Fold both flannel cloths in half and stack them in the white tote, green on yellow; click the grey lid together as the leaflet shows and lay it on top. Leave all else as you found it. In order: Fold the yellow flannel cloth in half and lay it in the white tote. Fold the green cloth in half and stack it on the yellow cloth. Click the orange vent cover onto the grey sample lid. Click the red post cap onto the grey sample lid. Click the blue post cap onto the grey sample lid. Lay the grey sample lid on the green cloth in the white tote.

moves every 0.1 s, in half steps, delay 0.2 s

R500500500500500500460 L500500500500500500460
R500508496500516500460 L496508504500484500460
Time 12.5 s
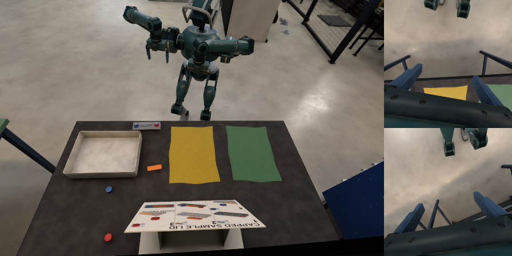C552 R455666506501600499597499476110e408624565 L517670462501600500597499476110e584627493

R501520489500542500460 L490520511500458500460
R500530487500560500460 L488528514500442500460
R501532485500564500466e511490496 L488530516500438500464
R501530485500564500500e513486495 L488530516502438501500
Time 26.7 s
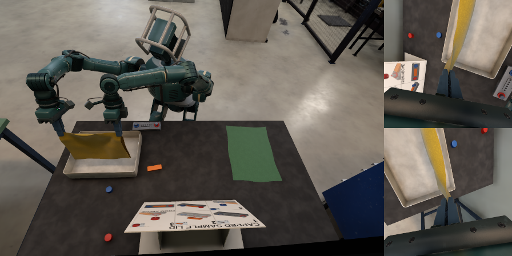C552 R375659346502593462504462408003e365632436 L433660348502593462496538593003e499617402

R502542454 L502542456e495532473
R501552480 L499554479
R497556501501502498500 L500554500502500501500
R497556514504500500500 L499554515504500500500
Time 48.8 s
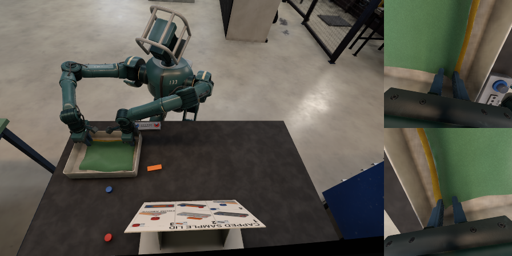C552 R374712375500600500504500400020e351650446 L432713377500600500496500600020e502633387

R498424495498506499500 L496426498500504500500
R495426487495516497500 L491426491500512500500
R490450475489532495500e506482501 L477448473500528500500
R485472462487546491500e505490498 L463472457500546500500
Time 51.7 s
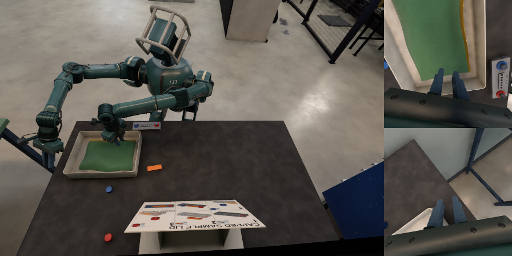C552 R353692330479583448407500537020e359645433 L423694365500600500536500593020e494637390

B507480554
B508478563
B510477569
B510475573
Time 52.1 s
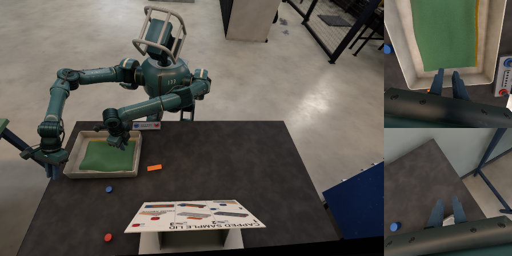C552 R367692313487583445403500523020e359645414 L432694358500600500522500598020e499637393

B510475573
B510475572
B510476569
B508479562
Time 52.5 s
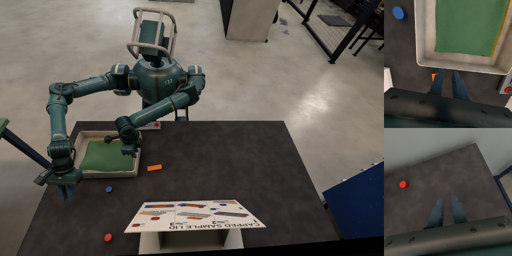C552 R395692291500583444400500501020e365645387 L448694349500600500500500600020e506637398

B507482553
B505486542
B504489531
B502494517
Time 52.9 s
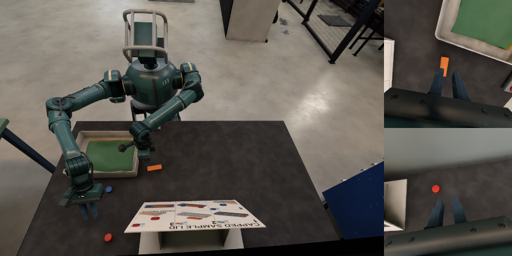C552 R420692278510583445402500483020e373645368 L462694344500600500482500598020e510637403

hold
hold
R500500500500500500530 L500500500500500500530 B500500500
hold
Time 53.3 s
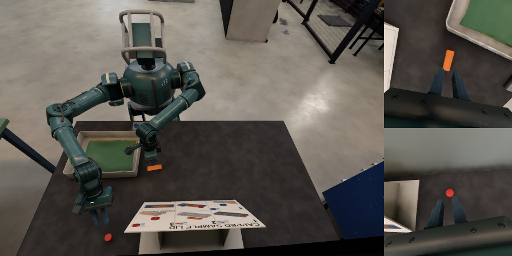C552 R427692275512583445402500478020e374645365 L466694344500600500478500597020e511637404

hold
hold
hold
hold
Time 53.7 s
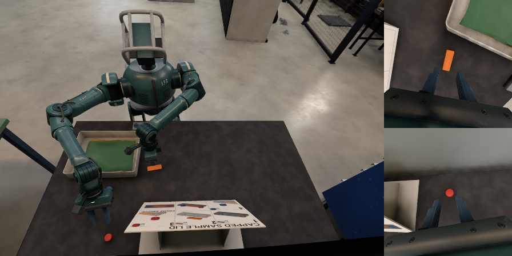C552 R427692275512583445402500478043e375645365 L466694344500600500478500597047e510637404

hold
R502520492 L500520500
R503548479 L500544500
R505566471 L500560500
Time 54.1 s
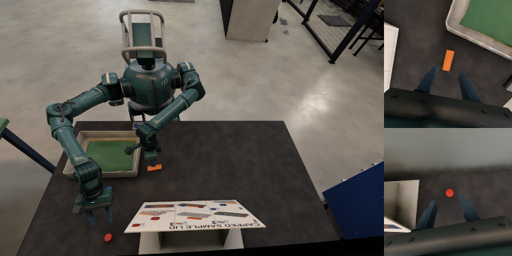C552 R427692275512583445402500478050e375646365 L465695344500600500478500597050e511637404

R505568471498500499500 L500564500
R503558475 L500558500
R503548479 L499546502
R504538482 L500538500
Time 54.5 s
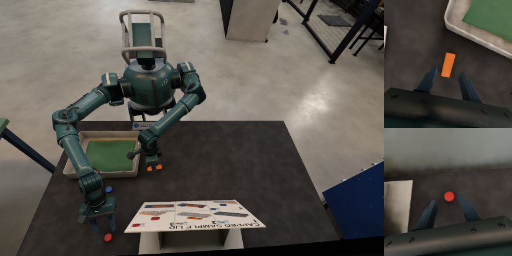C552 R428707269512583445402500478050e380653361 L465708344500600500478500597050e512643401

R505532485 L500532500
R504520491 L500520500
R499506497
hold
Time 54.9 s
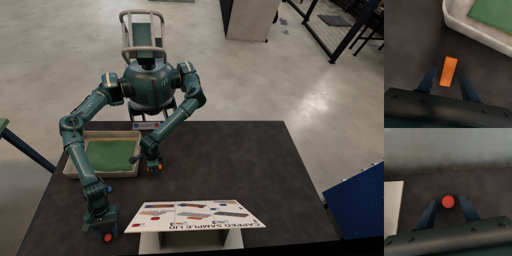C552 R429715266512583445402500478050e384658359 L465716344500600500478500597050e512646400

R500500500
R500500500500500500460 L500500500500500500460
R500500500500500500460 L500500500500500500460
R500500500500500500460 L500500500500500500460
